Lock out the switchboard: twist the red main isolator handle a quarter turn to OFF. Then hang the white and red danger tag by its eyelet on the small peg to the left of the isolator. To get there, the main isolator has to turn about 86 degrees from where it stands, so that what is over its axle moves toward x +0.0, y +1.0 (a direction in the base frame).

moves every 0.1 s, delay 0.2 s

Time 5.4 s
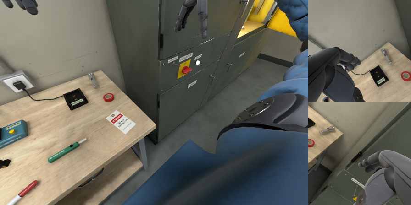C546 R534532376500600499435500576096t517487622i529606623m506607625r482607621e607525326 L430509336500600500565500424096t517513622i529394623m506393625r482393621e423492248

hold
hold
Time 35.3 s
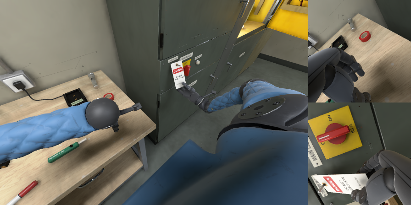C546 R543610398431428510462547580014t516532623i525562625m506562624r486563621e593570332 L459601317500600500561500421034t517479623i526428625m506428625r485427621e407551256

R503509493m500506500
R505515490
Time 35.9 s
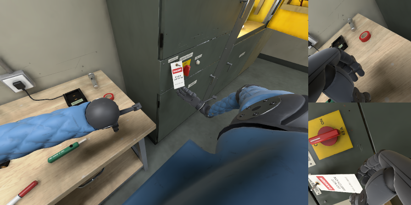C546 R546618393431428510462547580028t516525623i526569625m506569624r485569621e591575331 L459601317500600500561500421034t517479623i526428625m506428625r485427621e407551256

R523498471t500487500i501513500m500513500r499512500
R522496473t500483500i502516500m500516500r499516500
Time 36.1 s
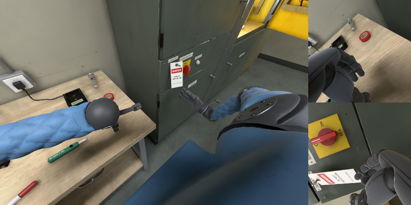C546 R551620388431428510462547580030t517524623i526570625m506570624r485571621e592575329 L459601317500600500561500421034t517479623i526428625m506428625r485427621e407551256

R518496477t500482500i502517500m500517500r499516501
R514497482t500483500i502517500m500518500r498518500
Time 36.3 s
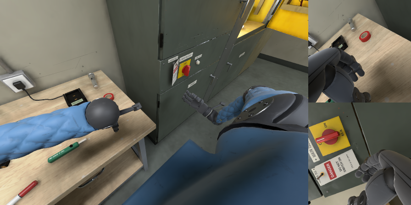C546 R556619382431428510463547580047t517515623i526579625m506579625r485579621e596573328 L459601317500600500561500421034t517479623i526428625m506428625r485427621e406551256

R511498486t500485500i501514500m500518500r498517500
R506498491t500486498i501510499m500514500r499515499
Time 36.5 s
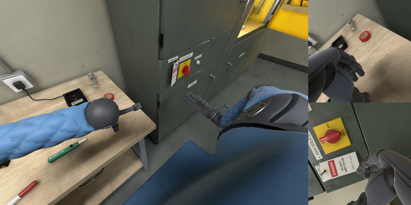C546 R560619377431428510463547580069t517504624i528590625m506590625r484590622e598572327 L459601317500600500561500421034t517479623i526428625m506428625r485427621e406551256

Ri501506499
Ri501505499
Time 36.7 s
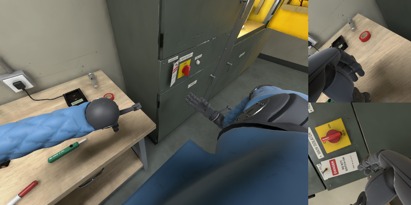C546 R562619375431428510463547580090t517494624i528600625m506601625r483601621e599571326 L459601317500600500561500421034t517479623i526428625m506428625r485427621e406551256

hold
Rt500499500m500501500
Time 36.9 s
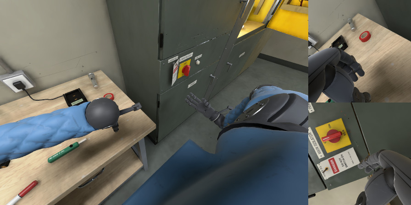C546 R562619375431428510462547580096t517489622i529604624m506606625r482607621e600571326 L459601317500600500561500421034t517479623i526428625m506428625r485427621e406551256

hold
hold
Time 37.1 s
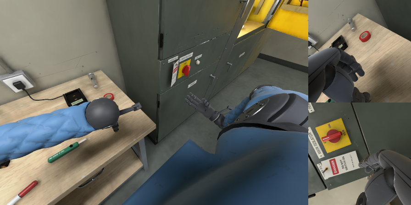C546 R562619375431428510462547580096t517488622i529606623m506606625r482607621e600571326 L459601317500600500561500421034t517479623i526428625m506428625r485427621e406551256

hold
hold
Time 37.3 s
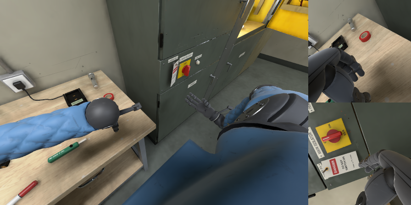C546 R562619375431428510462547580096t517487622i529606623m506607625r482607621e599571326 L459601317500600500561500421034t517479623i526428625m506428625r485427621e406551256

hold
hold
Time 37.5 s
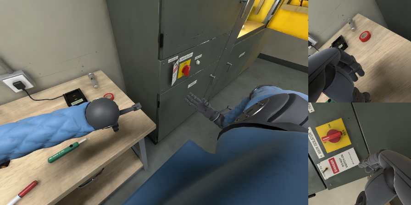C546 R562619375431428510462547580096t517487622i529606623m506607625r482607621e599571326 L459601317500600500561500421034t517479623i526428625m506428625r485427621e406551256

hold
hold
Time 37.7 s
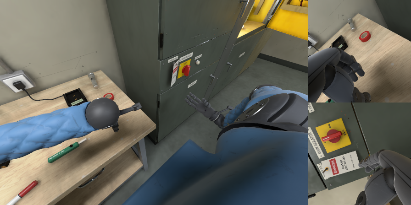C546 R562619375431428510462547580096t517487622i529606623m506607625r482607621e599571326 L459601317500600500561500421034t517479623i526428625m506428625r485427621e406551256

hold
hold
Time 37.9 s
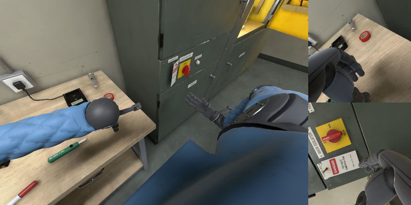C546 R562619375431428510462547580096t517487622i529606623m506607625r482607621e599571326 L459601317500600500561500421034t517479623i526428625m506428625r485427621e406551256

hold
hold
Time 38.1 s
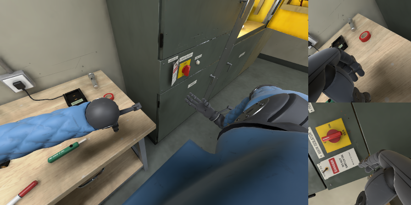C546 R562619375431428510462547580096t517487622i529606623m506607625r482607621e599571326 L459601317500600500561500421034t517479623i526428625m506428625r485427621e406551256

hold
hold
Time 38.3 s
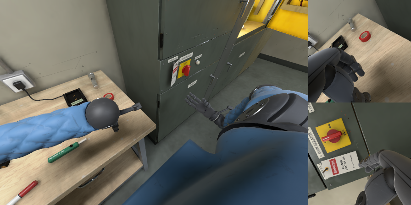C546 R562619375431428510462547580096t517487622i529606623m506607625r482607621e599571326 L459601317500600500561500421034t517479623i526428625m506428625r485427621e406551256

hold
hold
